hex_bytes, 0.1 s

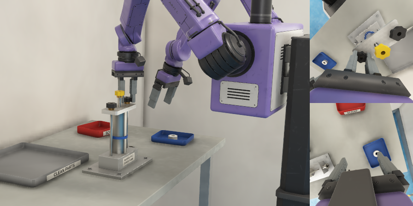R 29 365 1875, -28 94 19, 57 0 82, 94. L -81 312 1644, 0 100 0, -95 0 -31, 26. Base. Camera 1348, 1 19 98, 100 -3 0

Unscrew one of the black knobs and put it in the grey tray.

800800800800800800000800800800800801547FF8800800800
